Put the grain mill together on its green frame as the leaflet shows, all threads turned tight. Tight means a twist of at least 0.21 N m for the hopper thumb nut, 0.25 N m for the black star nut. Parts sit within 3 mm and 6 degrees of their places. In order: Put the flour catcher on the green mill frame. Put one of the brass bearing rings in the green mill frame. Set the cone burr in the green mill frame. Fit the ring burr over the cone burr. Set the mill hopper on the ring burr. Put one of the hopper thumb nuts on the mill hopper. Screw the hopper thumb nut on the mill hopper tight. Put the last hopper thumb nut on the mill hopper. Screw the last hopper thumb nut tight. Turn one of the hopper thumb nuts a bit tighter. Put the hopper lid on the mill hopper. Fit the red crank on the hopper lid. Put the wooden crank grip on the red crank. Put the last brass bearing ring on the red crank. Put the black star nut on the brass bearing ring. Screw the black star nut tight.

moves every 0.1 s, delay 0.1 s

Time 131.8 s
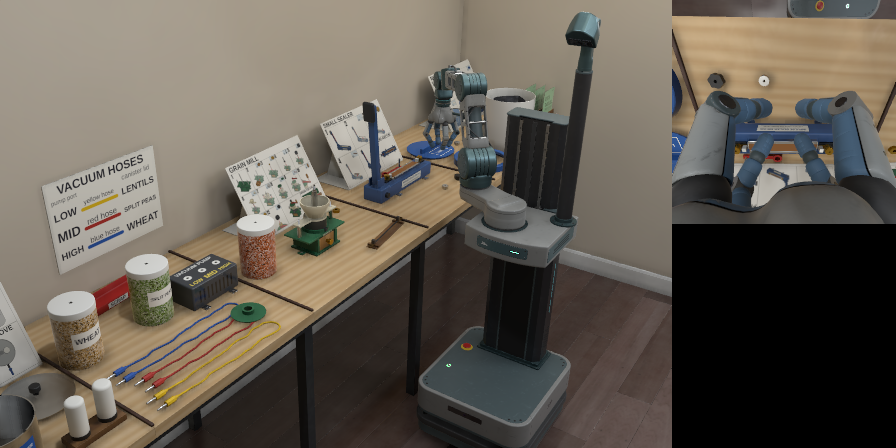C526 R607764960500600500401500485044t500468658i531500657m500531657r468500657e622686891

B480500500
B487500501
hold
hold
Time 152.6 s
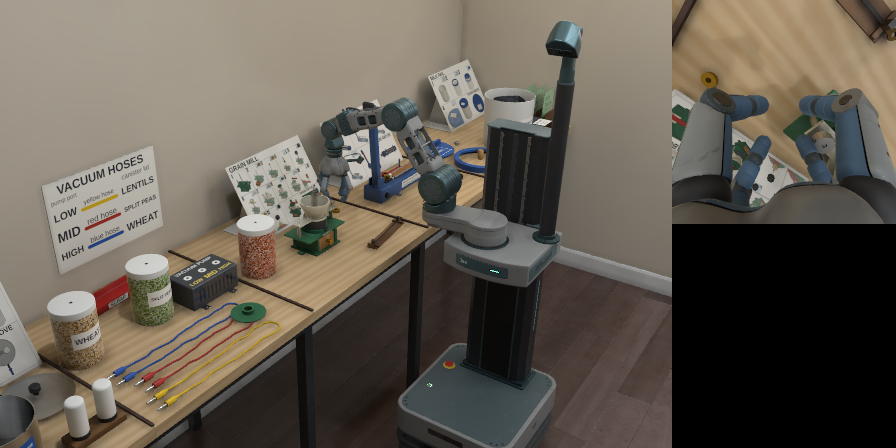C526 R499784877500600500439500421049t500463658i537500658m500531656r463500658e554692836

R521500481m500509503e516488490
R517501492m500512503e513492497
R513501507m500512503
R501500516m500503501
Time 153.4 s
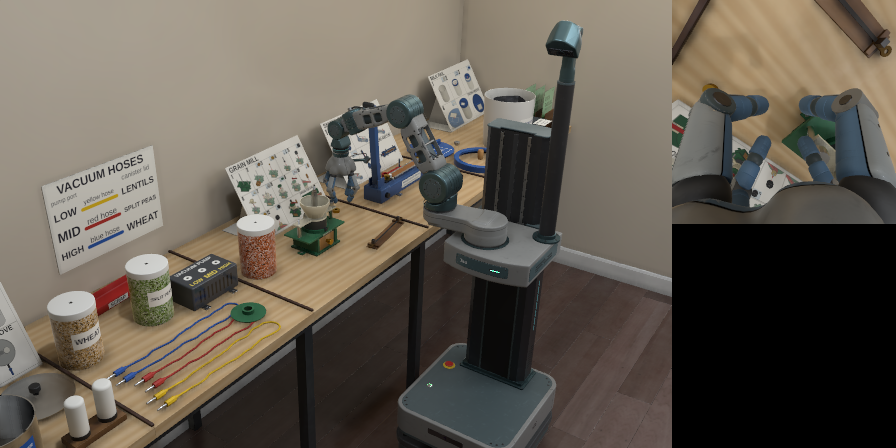C526 R502784879500600499440500420056t500463658i537500658m500538658r463500658e554694839

R488500490
R500499484
R512499484
R520500482m500504501
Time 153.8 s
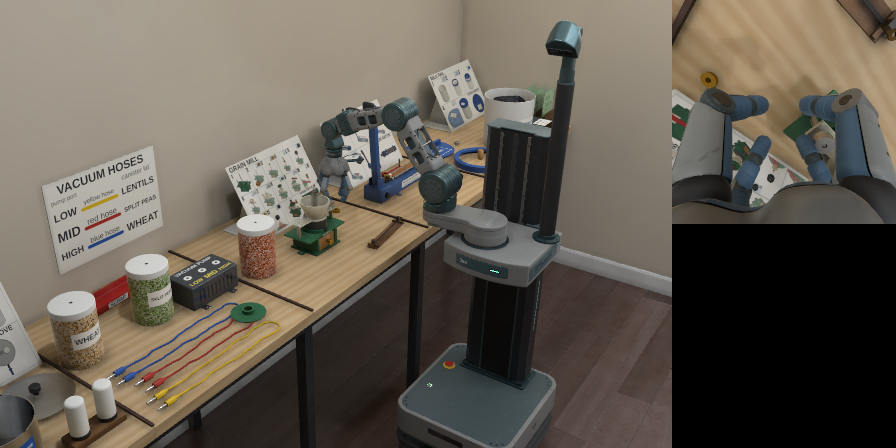C526 R499784877500600500439500421049t500463658i537500658m500531656r463500658e554692837

R521500481m500509503
R517501493m500512504
R513501506m500512503
R502501516m500503501
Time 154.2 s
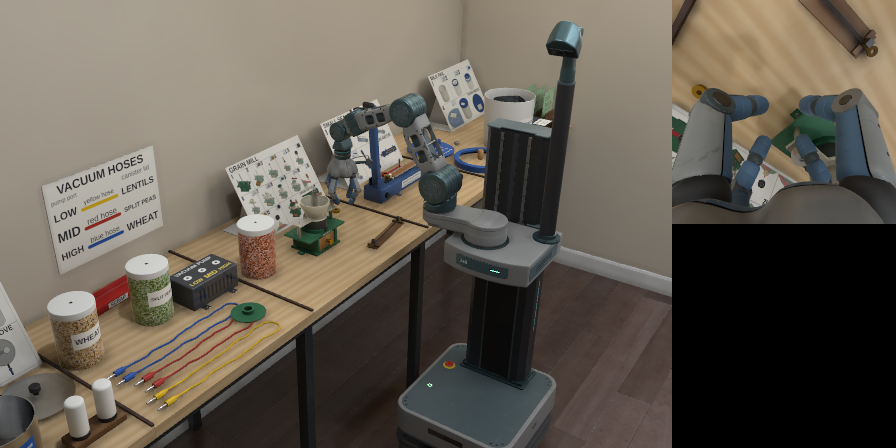C526 R506784873500600500440500420055t500463658i537500658m500537658r463500658e559689834

R489500518m500499500
R481501515m500497499
R480500511
R484500500
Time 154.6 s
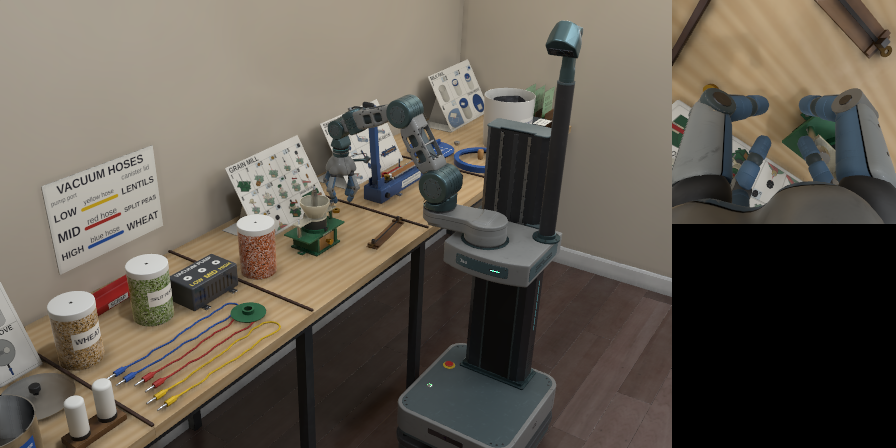C526 R502785879500600499440500420056t500463658i537500658m500538658r463500658e554694839

R488500490
R500500484
R512499485
R520500482
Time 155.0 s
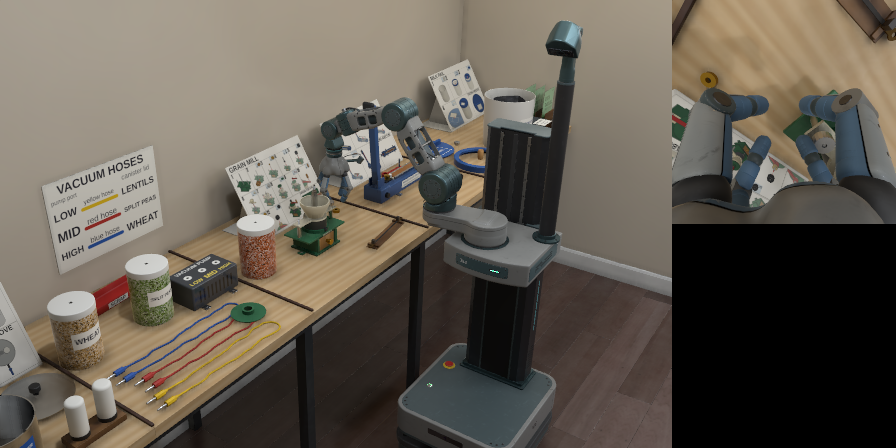C526 R499785877500600500439500421049t500463658i537500658m500531656r463500658e554692836

R521500481m500509503
R517501493m500512504
R513501507m500512503
R502500516m500503501
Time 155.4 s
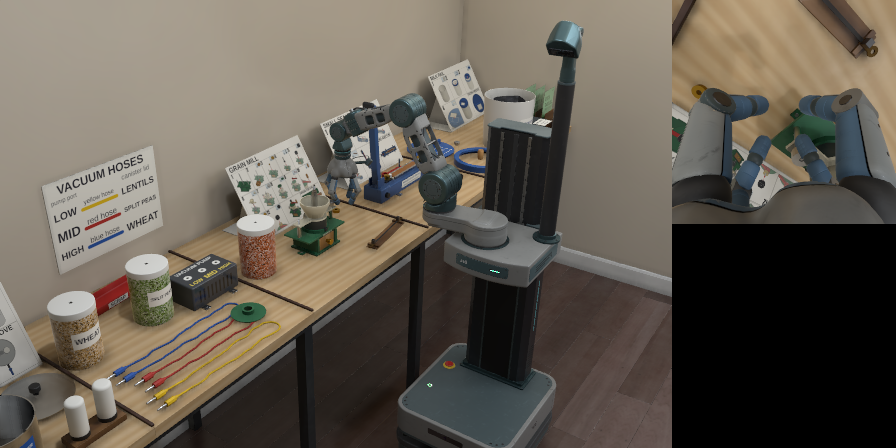C526 R506784873500600500440500420055t500463658i537500658m500537658r463500658e559689834

R490500516m500499499
R489501510m500497499
hold
hold
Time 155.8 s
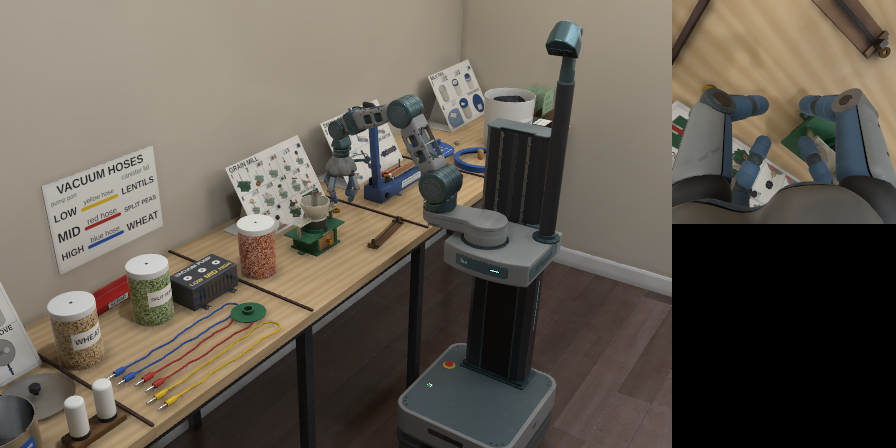C526 R504785878500600500440500420056t500463658i537500658m500538658r463500658e556692837

hold
hold
R492500505
R484500508
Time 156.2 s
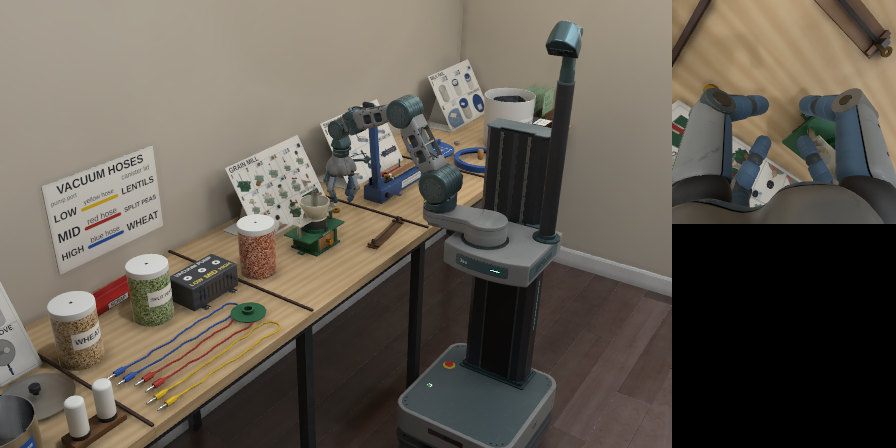C526 R504784878500600500440500420055t500463658i537500658m500537657r463500658e556692838

R483500501
R488500489
R500499484
R511500485
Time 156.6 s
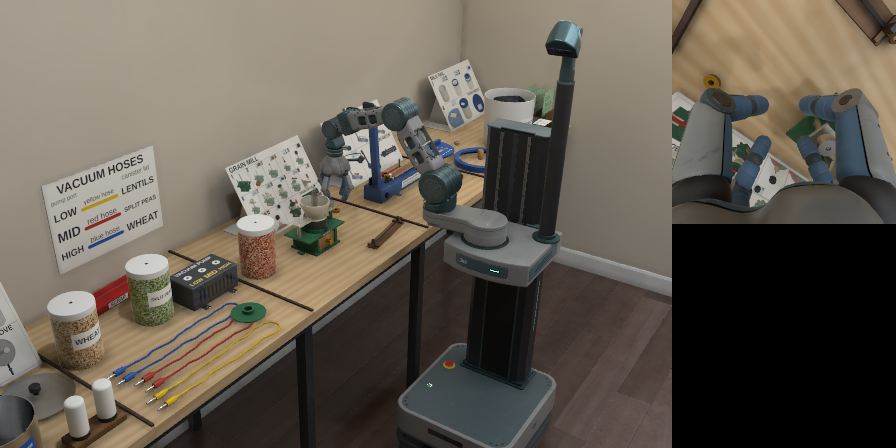C526 R498784878500600500440500420053t500463658i537500658m500535657r463500658e553694837

R519500482
R521500481m500509503
R517501492m500512504
R513501507m500512503
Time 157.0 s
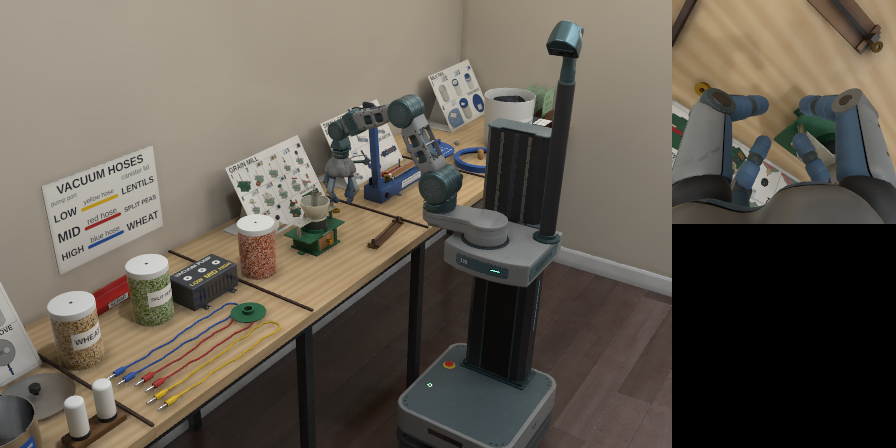C526 R505784872500600500440500420051t500463658i537500658m500533657r463500658e558689833

R502500517m500503501
R489500518m500499500
R481501515m500497499
R480501511
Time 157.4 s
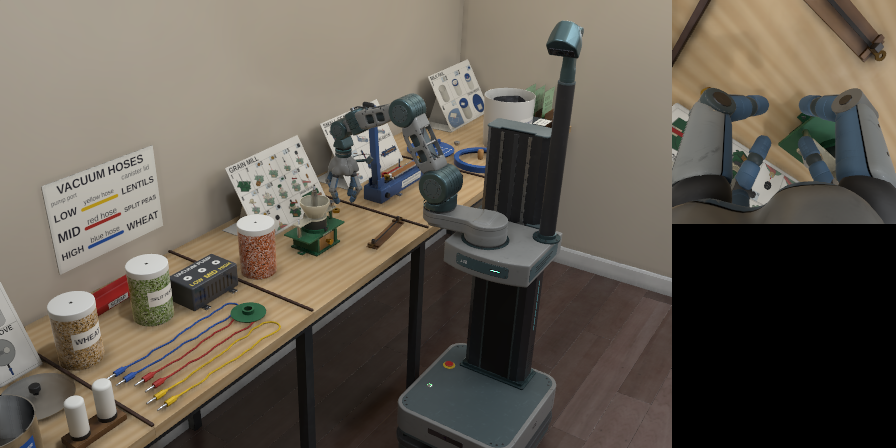C526 R504784878500600500440500420057t500463658i537500658m500539658r463500658e555692838

R484500501
R489500490
R500499484
R512499484
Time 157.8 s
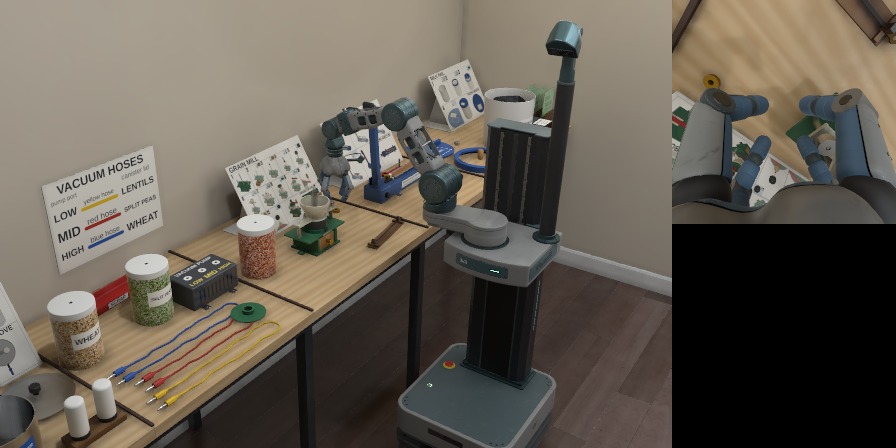C526 R498785878500600500440500420053t500463658i537500658m500535657r463500658e553694837

R520500482m500505501
R520500482m500510503
R517501493m500512504
R513501506m500512503
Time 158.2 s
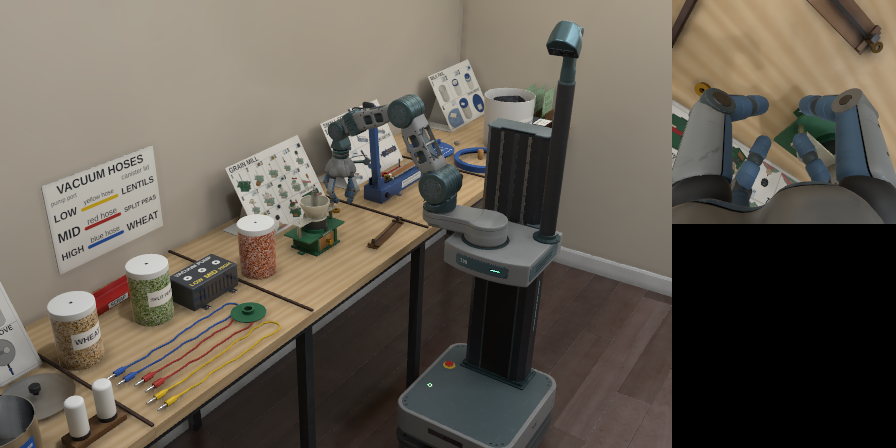C526 R505784872500600500440500420051t500463658i537500658m500533656r463500658e558689833

R502501516m500503501
R489500518m500499500
R481501516m500497499
R480500511
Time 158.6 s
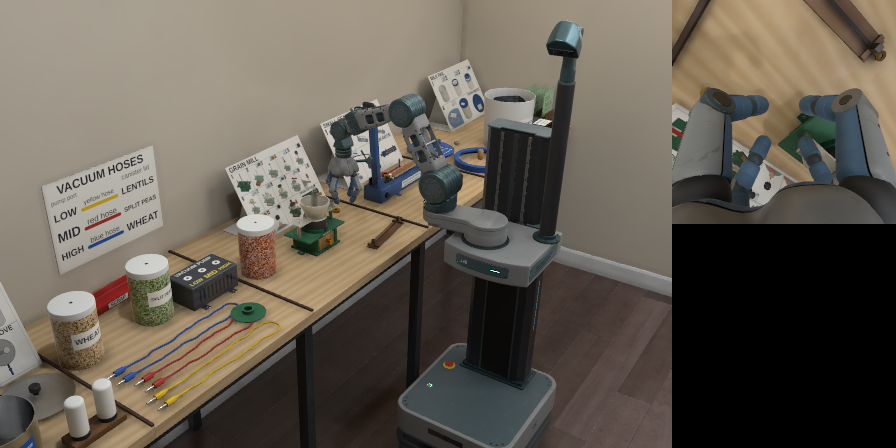C526 R504785878500600500440500420057t500463658i537500658m500539658r463500658e555692838

R484500500
R488500489
R500499484
R512499485
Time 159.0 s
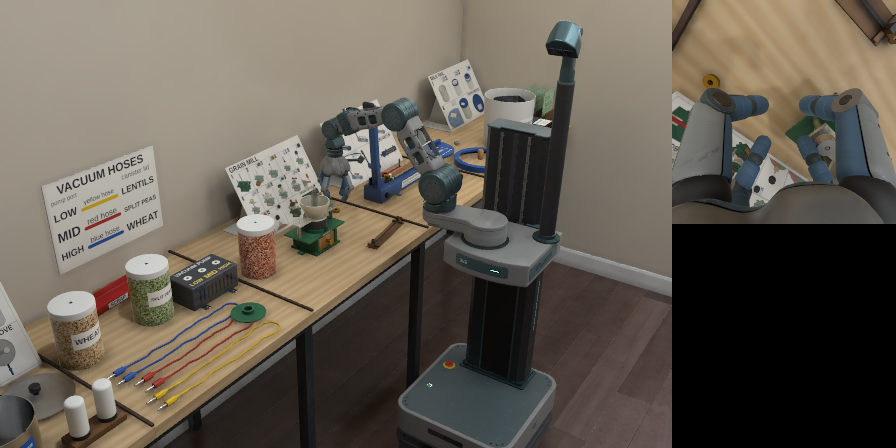C526 R498785877500600500440500420053t500463658i537500658m500535657r463500658e553694837

R520500482
R521501481m500509503e516488491
R517502493m500512504
R513501507m500512503
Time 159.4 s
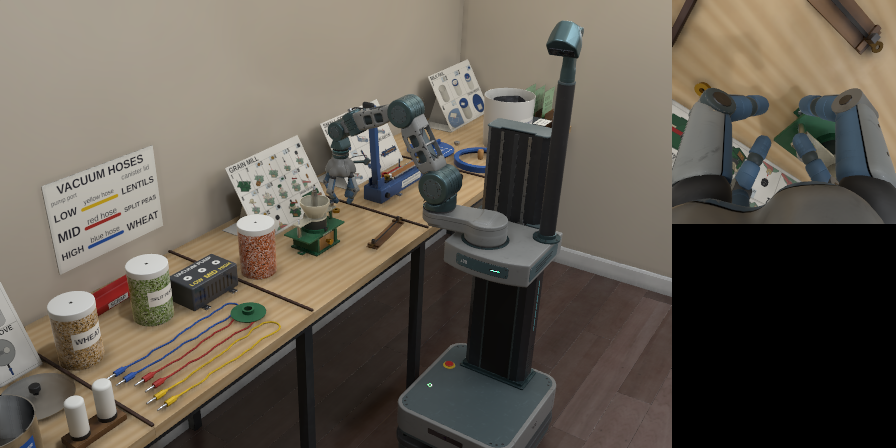C526 R505785872500600500440500420051t500463658i537500658m500533656r463500658e559689834

R502500516m500503501
R489500518m500499500
R481501516m500497499
R480500511
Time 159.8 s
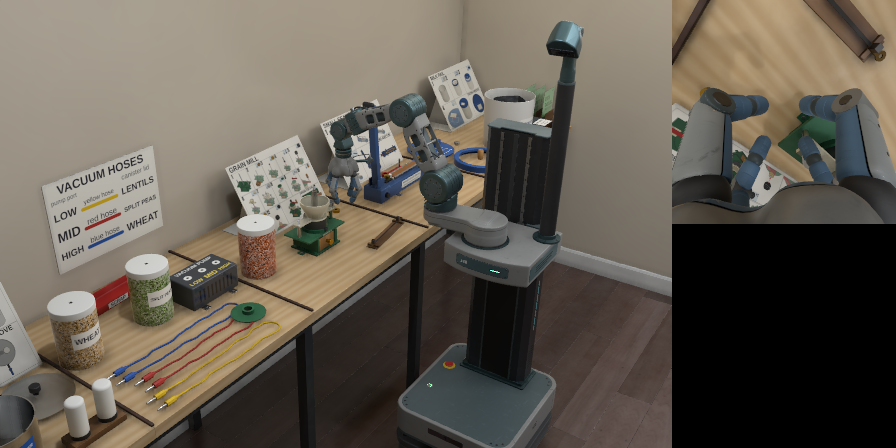C526 R504785878500600500440500420057t500463658i537500658m500539658r463500658e556692839

R484499500
R488500489
R500500484
R512499485
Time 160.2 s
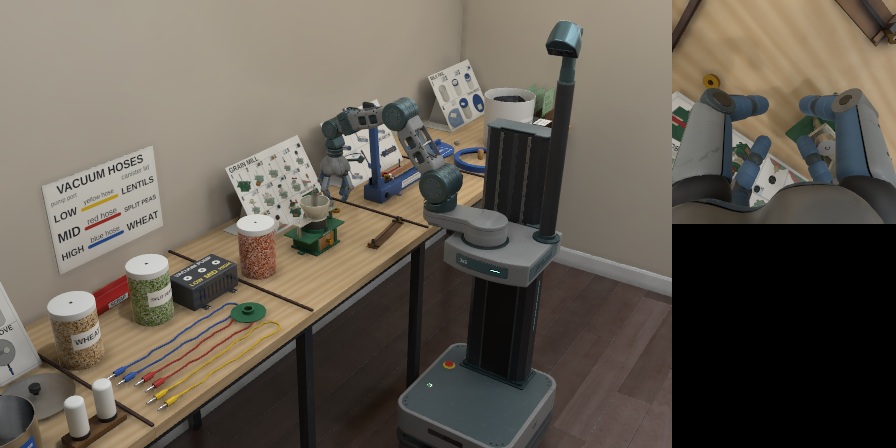C526 R498785877500600500440500420052t500463658i537500658m500534657r463500658e553694838

R520500482
R521500481m500509503
R517502493m500512504
R513501507m500512503
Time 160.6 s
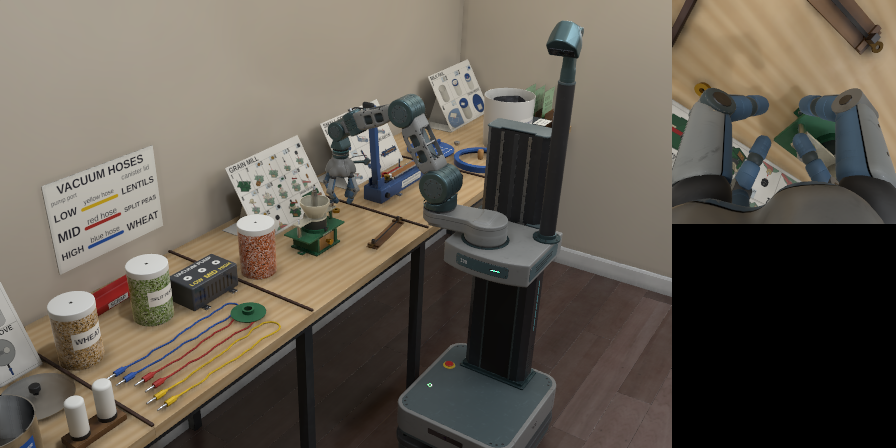C526 R505784872500600500440500420051t500463658i537500658m500533657r463500658e559689834

R502500516m500503501
R490500516m500498499
R489501510
hold
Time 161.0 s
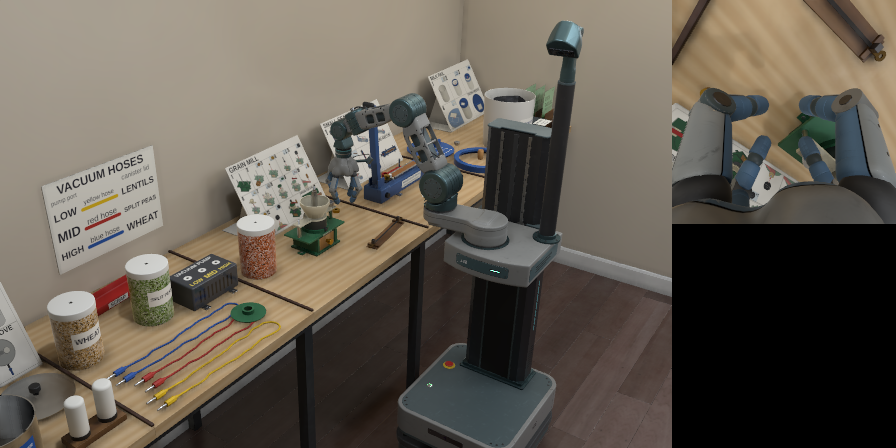C526 R504785877500600500440500420057t500463658i537500658m500539658r463500658e557691838

hold
hold
hold
R492500505
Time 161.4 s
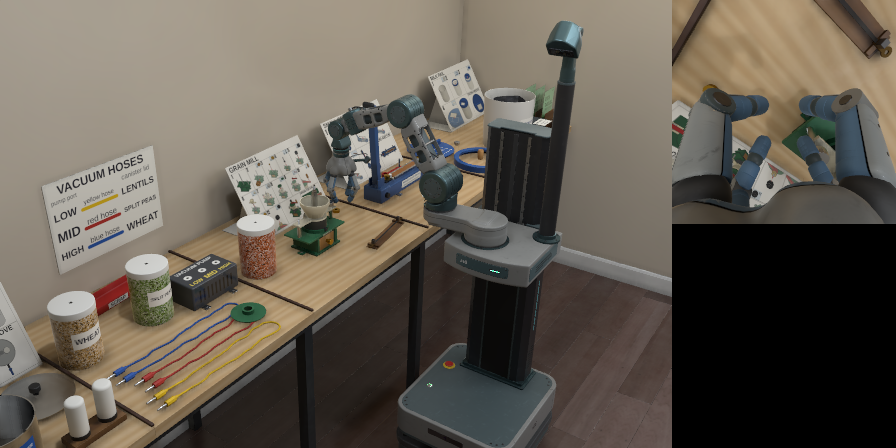C526 R504785878500600500440500420055t500463658i537500658m500537657r463500658e557691838

R484500508
R483500501
R488500490
R500499484
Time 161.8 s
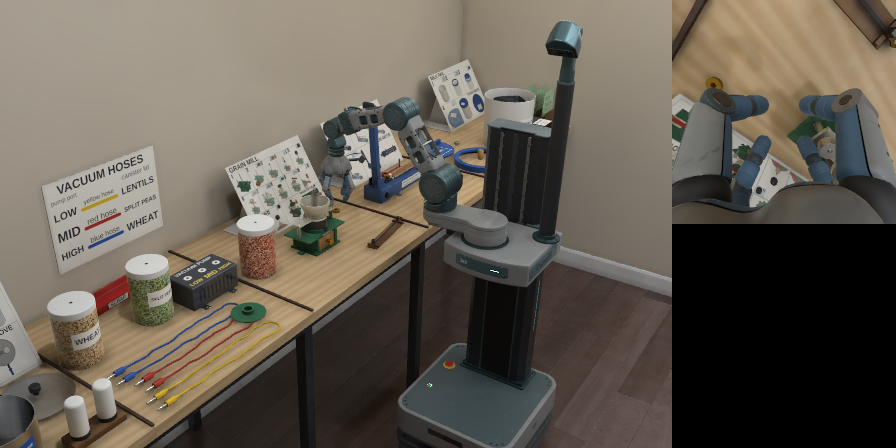C526 R498785879500600499440500420055t500463658i537500658m500537657r463500658e553694839

R512500485
R519500482
R521500481m500509503
R516501492m500512504
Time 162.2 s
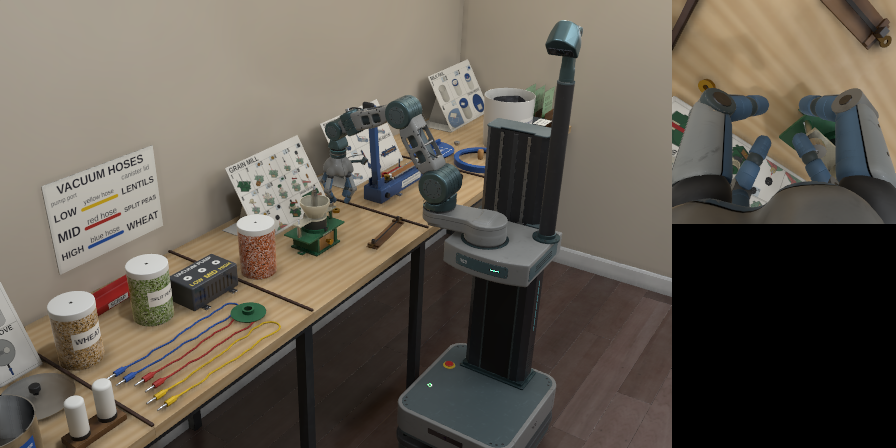C526 R503784874500600500439500421047t500463658i537500658m500529655r463500658e558690834

R513501507m500511503
R502500517m500503501
R489500518m500499499
R481501515m500497499
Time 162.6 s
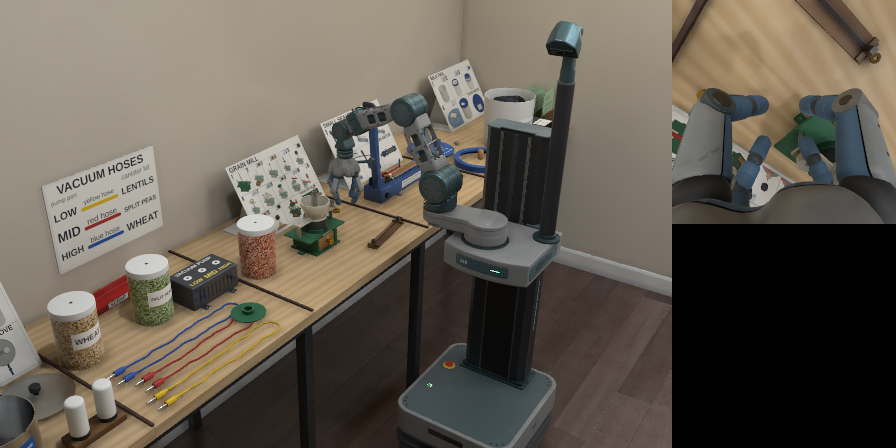C526 R506784876500600500440500420058t500463658i537500658m500540658r463500658e557691837

R480501511
R484500501
R488499490
R500499484
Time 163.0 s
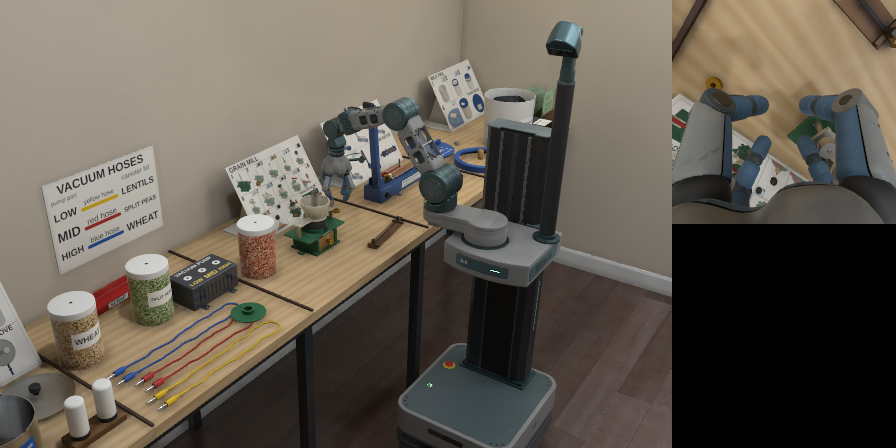C526 R498785879500600499440500420055t500463658i537500658m500537657r463500658e552694839

R512499484
R520500482m500504501
R521500482m500509503
R517502493m500512503
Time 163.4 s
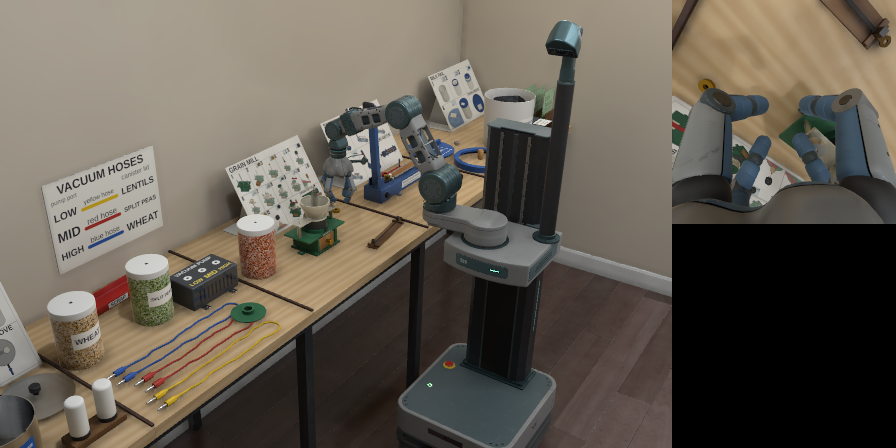C526 R503784874500600500439500420047t500463658i537500658m500529655r463500658e558690834

R513502507m500511503
R502500516m500503501
R489499518m500499500
R481501515m500497499
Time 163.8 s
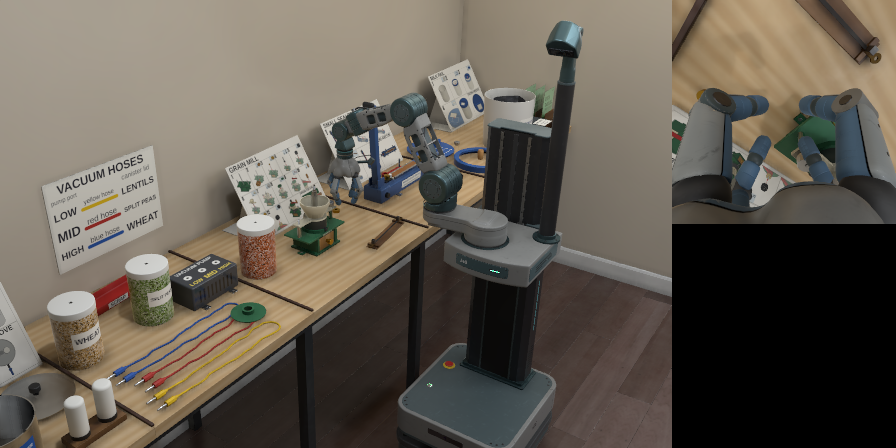C526 R506785876500600500440500420058t500463658i537500658m500540658r463500658e557691837

R480501511
R483500500
R488499489
R500499484
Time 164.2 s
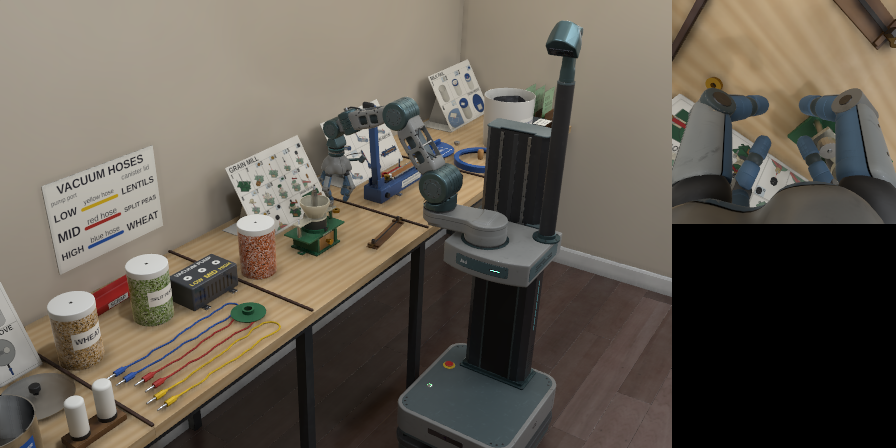C526 R498785879500600499440500420055t500463658i537500658m500537657r463500658e552694838

R512500485
R520500483
R521500482m500509503
R517501493m500512504
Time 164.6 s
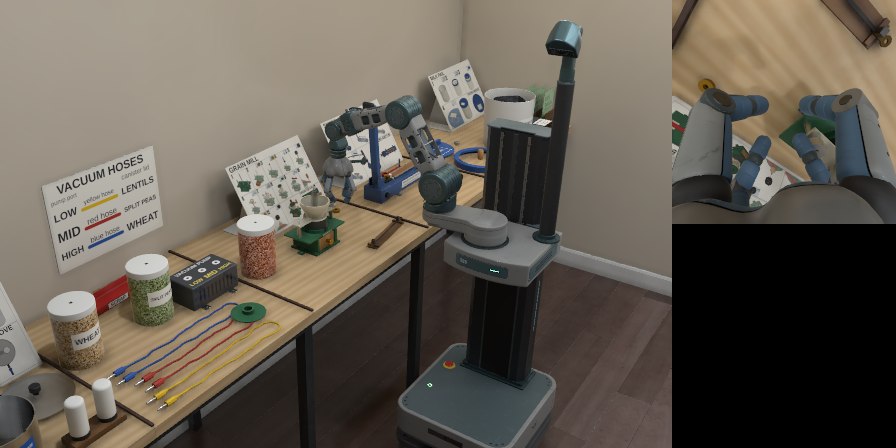C526 R503784874500600500439500420047t500463658i537500658m500529655r463500658e557690834

R513501506m500512503
R502500516m500503501
R489500518m500499499
R481501516m500497499
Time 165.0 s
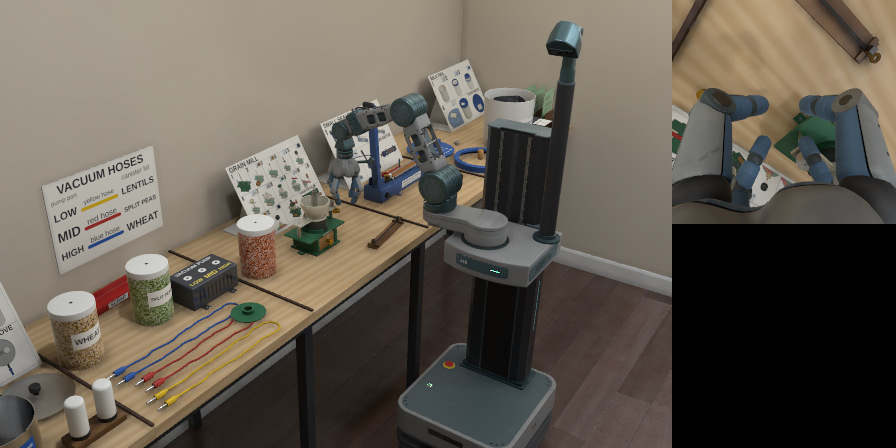C526 R506784876500600500440500420058t500463658i537500658m500540658r463500658e557691837

R480501511
R484500500
R489500489
R500499484
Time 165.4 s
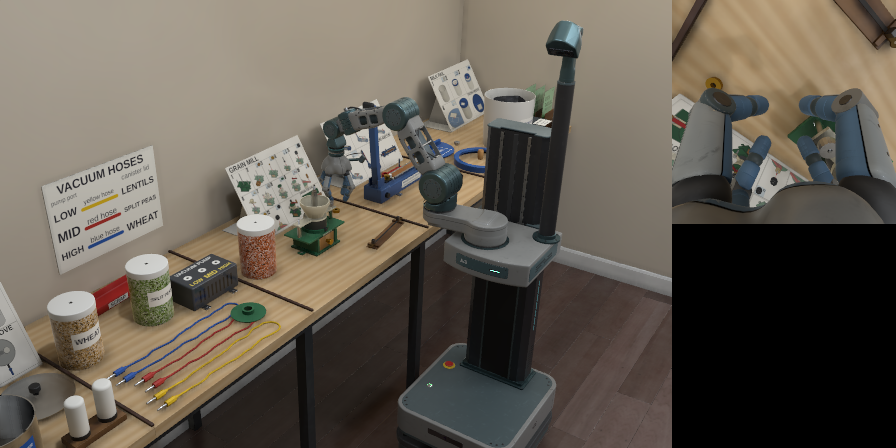C526 R498785879500600499440500420056t500463658i537500658m500538658r463500658e552694838

R512499484
R519500482
R520500482m500510503
R517501494m500512504
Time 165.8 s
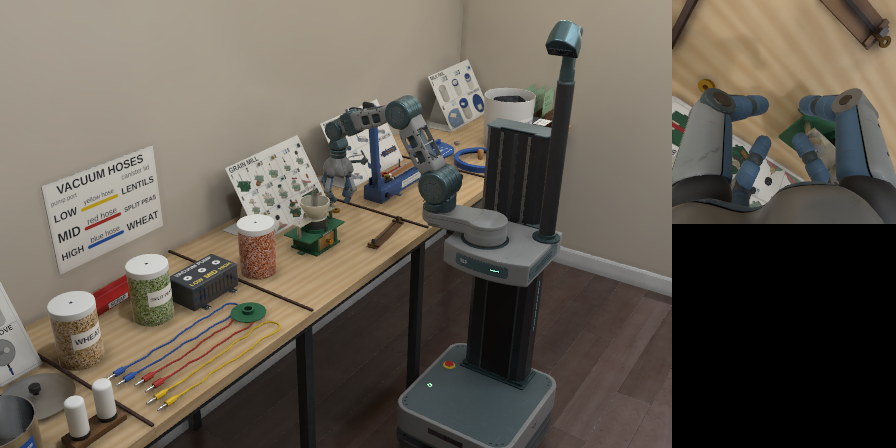C526 R503784874500600500439500420047t500463658i537500658m500529655r463500658e557690834

R513501507m500512503e509497505
R502500516m500503501e501503512
R491500517m500499499
R489501510m500497499
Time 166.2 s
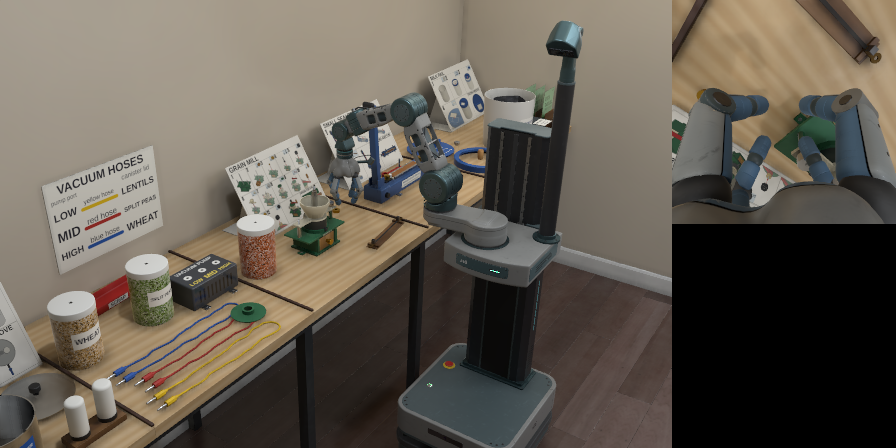C526 R506785876500600500440500420058t500463658i537500658m500540658r463500658e558691837

hold
hold
hold
hold
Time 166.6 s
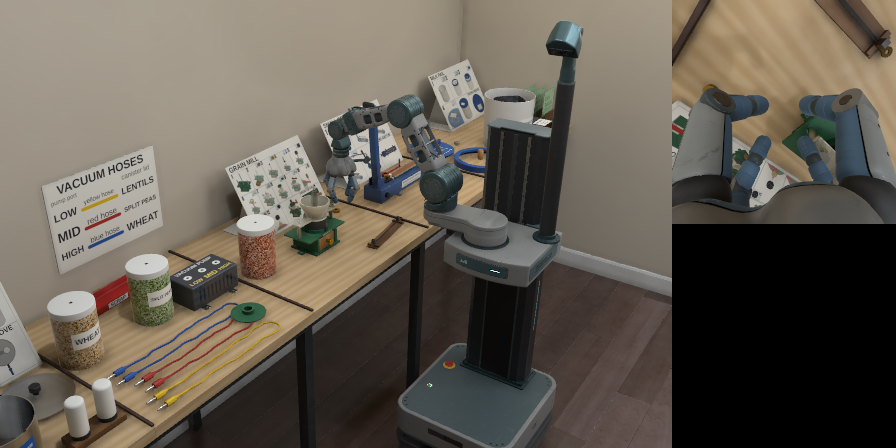C526 R504785878500600500440500420056t500463658i537500658m500538658r463500658e557691838

R492500505
R484500508
R483500501
R488500489
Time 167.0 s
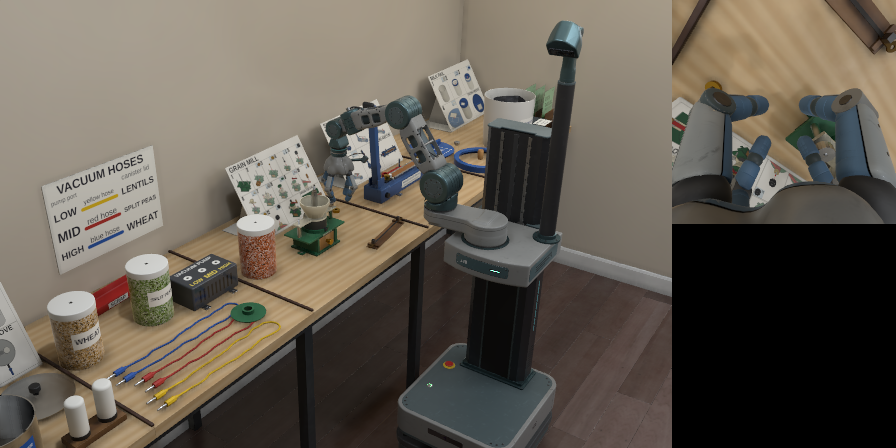C526 R500785880500600500440500420056t500463658i537500658m500538658r463500658e553694840

R500499484
R512500485
R520500483
R521500481m500509503
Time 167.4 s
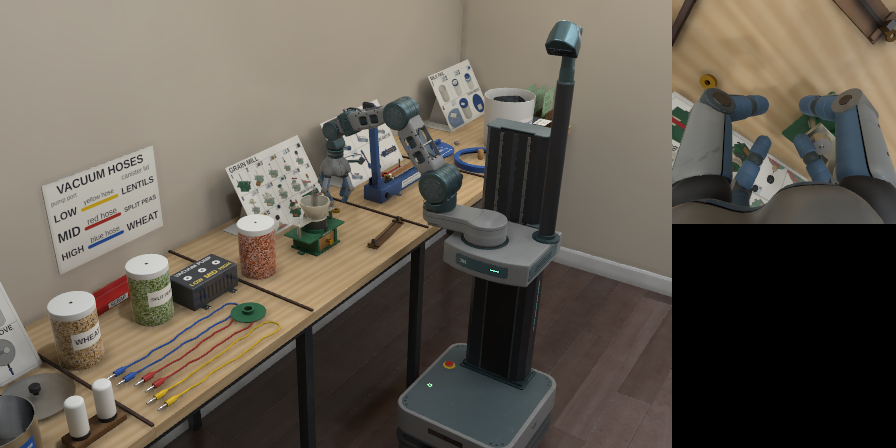C526 R501785876500600500439500421047t500463658i537500658m500529655r463500658e556691836

R516501492m500512503
R513501507m500511503
R503500517m500503501
R491500517m500498500
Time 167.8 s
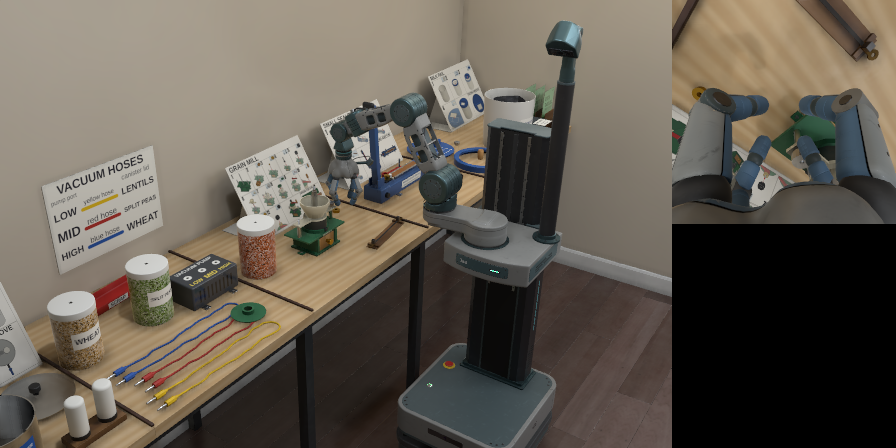C526 R507785874500600500440500420058t500463658i537500658m500540658r463500658e559690836

R489501511
hold
hold
hold
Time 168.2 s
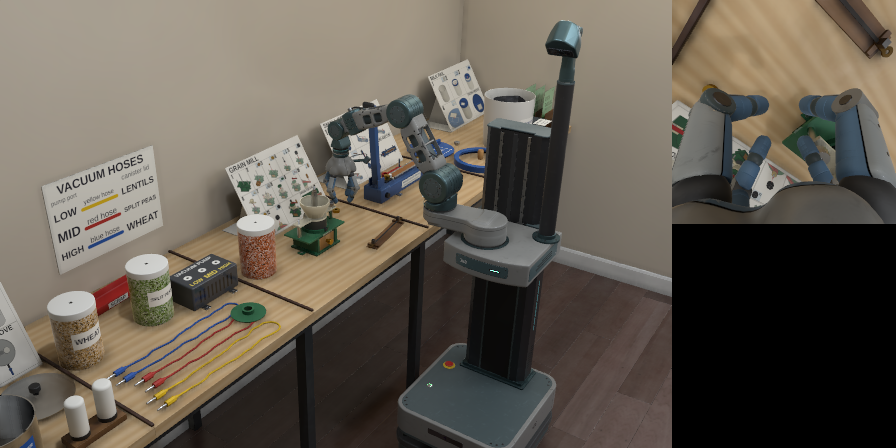C526 R504785878500600500440500420056t500463658i537500658m500538658r463500658e557692838

hold
R500489500t500501499i497500499m500497499r502500499
R502477499500502500500t500505499i492500498m500491498r507500498
R511468499500509500500t500501500i498500500m500497500r502500500
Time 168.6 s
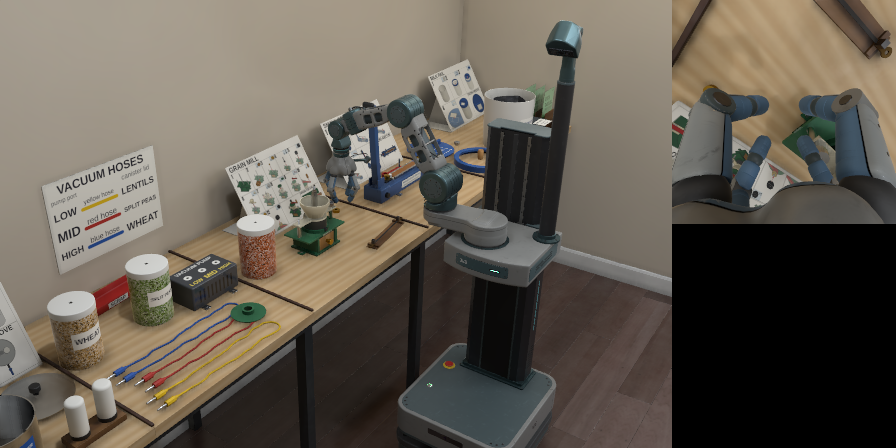C526 R504782878500600500440500420053t500463657i536500657m500536658r464500657e558690837

R522463499500518500500t500504499i494500498m500494498r506500498
R534458499500527500500t500502501i500500501m500500501r501500501
R541456498500532499500t500502500i497500500m500496499r503500500
R544454498500534499500t500501501i501500501m500501501r500500501
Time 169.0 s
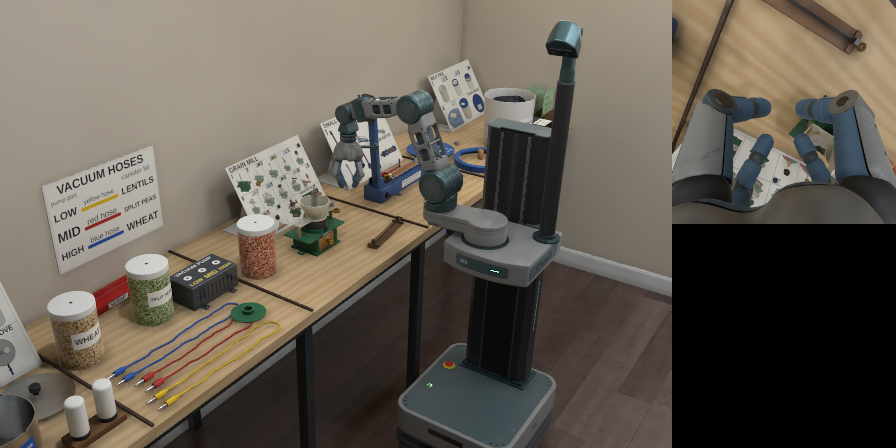C526 R515766878499600500419500441045t500467657i531500657m500531657r468500656e569684830

R544454499499535499500t500503499i495500499m500495499r504500499
R544455499499535499500t500500501i501500501m500502501r499500501
R542457499499533499500
R535464499500528499500t500499501i503500501
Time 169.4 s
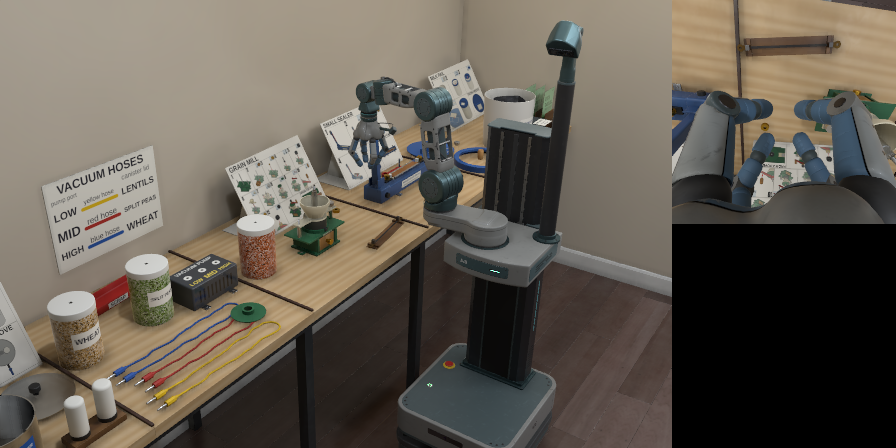C526 R533747877500600500401500487042t500469657i530500657m500530657r470500657e581681821

R527472499500521499500
R515484499499512500500
hold
hold
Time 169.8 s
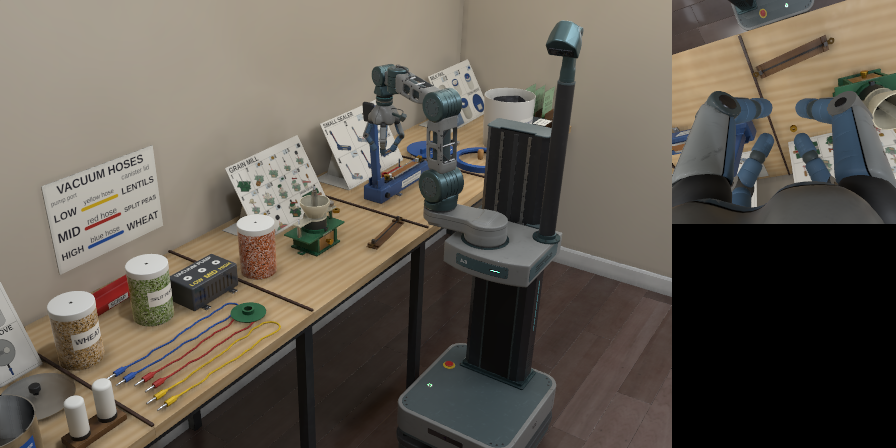C526 R542736877500600500401500513045t500468658i532500658m500532658r468500658e584680818

hold
R500501500500500500500
B499500500
B495500500
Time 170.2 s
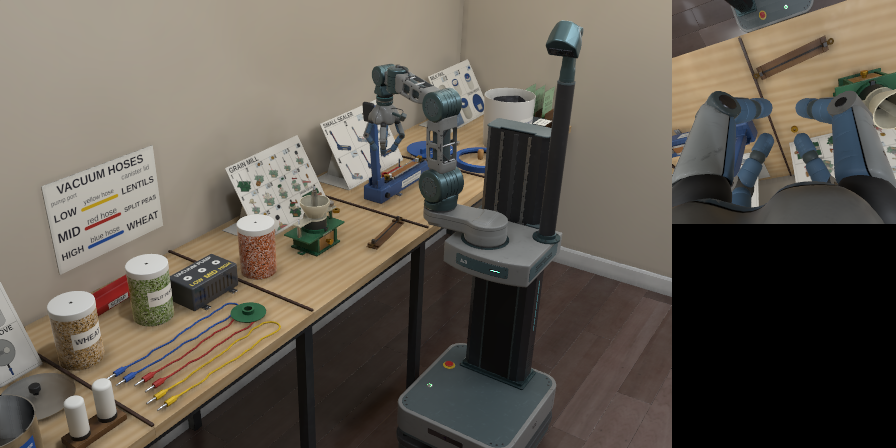C526 R542737877500600500401500513045t500468658i532500658m500532658r468500658e584680819

B490500500
B484500499
B479500499
B474500499
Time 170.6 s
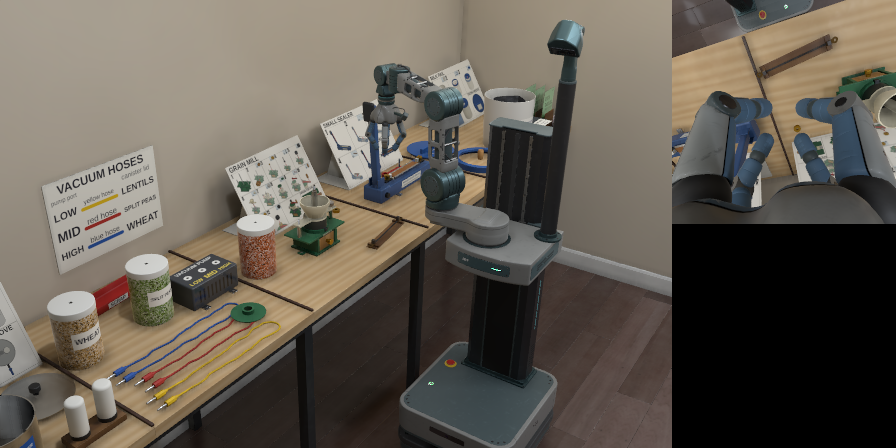C526 R545737881500600500401500513045t500468658i532500658m500532658r468500658e588680824

B469500499
B464500499
B460500499
B455500499
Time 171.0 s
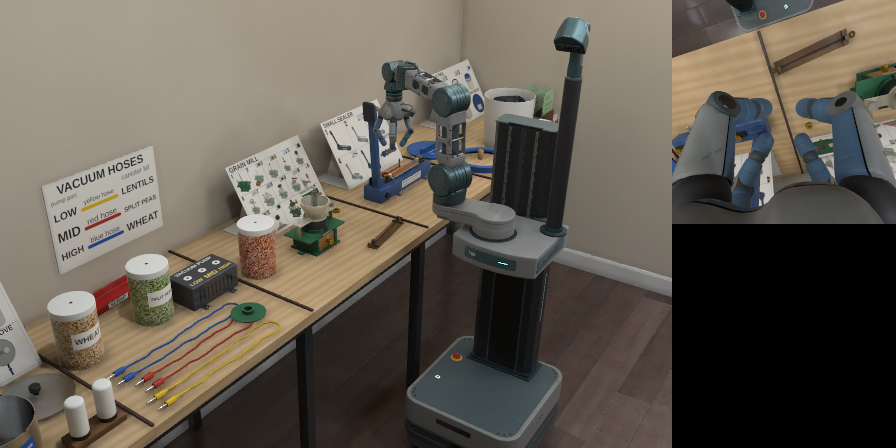C526 R554737893500600500401500513045t500468658i532500658m500532658r468500658e597680836

B451500499
B447500499
B444500499
B440500498
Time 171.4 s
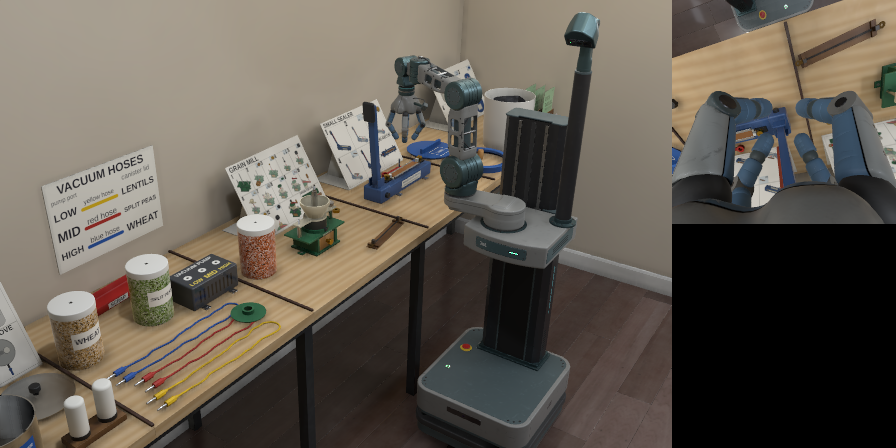C526 R568737911500600500401500514045t500468658i532500658m500532658r468500658e611680855

B437500498
B434500498
B432500498
B431500498
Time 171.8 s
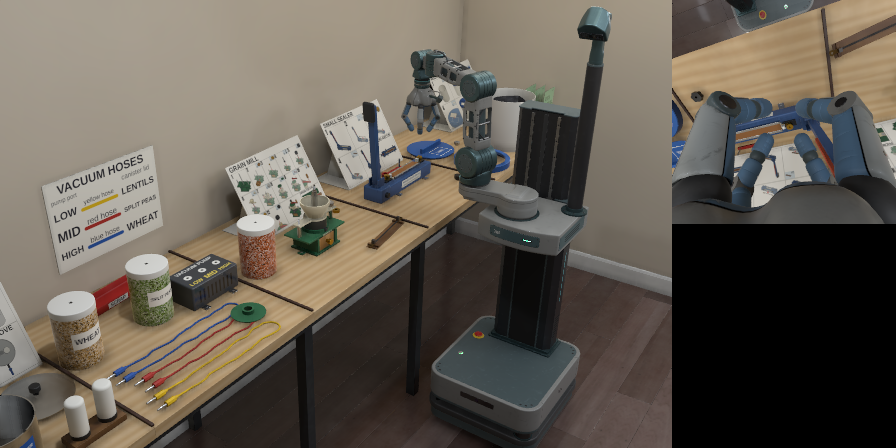C526 R585737933500600500401500514045t500468658i532500658m500532658r468500658e628680878

B429500498
R500500500 B428500498
B427500498
B426500499
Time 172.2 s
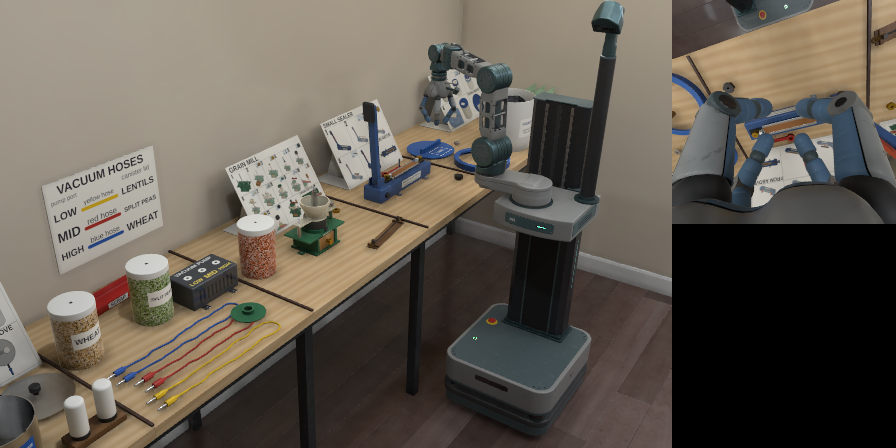C526 R605737959500600500401500515045t500468658i532500658m500532658r468500658e647680903

B426500499
B427500498
B428500498
B429500498
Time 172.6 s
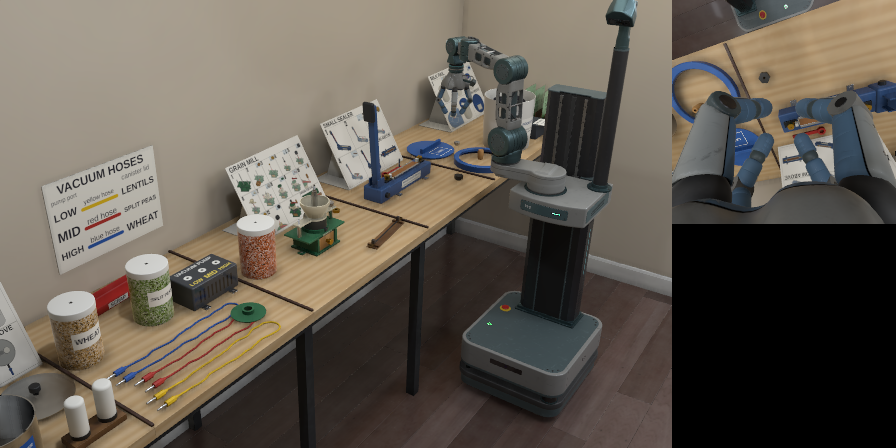C526 R625737985500600500401500515045t500468658i532500658m500532658r468500658e667680929

B430500498
B432500498
B435500499
B438500499
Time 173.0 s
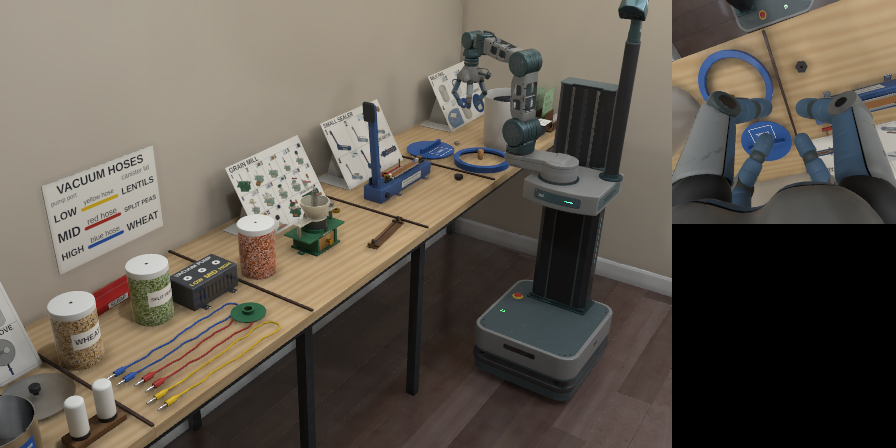C526 R644737999500600500401500515045t500468658i532500658m500532658r468500658e686680953

B440500499
B443500498
B447500498
B452500499
